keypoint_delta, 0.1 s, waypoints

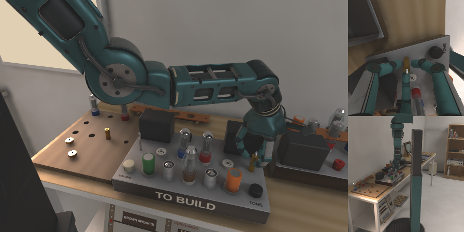R 227 383 424, 1 100 0, -85 0 -52, 25, tips 0 -21 152, 19 11 152, -18 10 152. Base. Camera 497, 1 52 85, 100 -2 0

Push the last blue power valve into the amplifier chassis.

R500463499503500504496500499t500497500i502501500m497502500 B500500500
